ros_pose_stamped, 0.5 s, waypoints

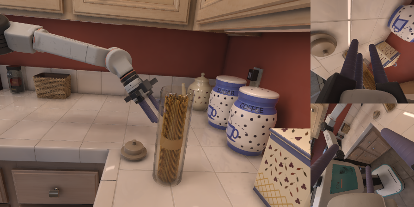R 432 -70 288, 1 94 -34, 100 -3 -5, 116. L 672 534 121, 62 -21 -76, 76 41 51, 33. Camera 603 -97 402, 9 94 -34, 99 -6 8
right_pose: {position: {x: 0.4323, y: -0.0702, z: 0.2879}, orientation: {x: -0.597, y: -0.559, z: -0.398, w: 0.415}}
right_gripper: {position: 0.1160}
left_pose: {position: {x: 0.6717, y: 0.5337, z: 0.1215}, orientation: {x: 0.536, y: 0.769, z: 0.099, w: 0.334}}
left_gripper: {position: 0.0334}

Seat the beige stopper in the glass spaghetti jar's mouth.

right_pose: {position: {x: 0.4324, y: -0.0711, z: 0.2873}, orientation: {x: -0.597, y: -0.559, z: -0.398, w: 0.415}}
left_pose: {position: {x: 0.5865, y: 0.4822, z: 0.0847}, orientation: {x: 0.671, y: 0.670, z: 0.222, w: 0.225}}
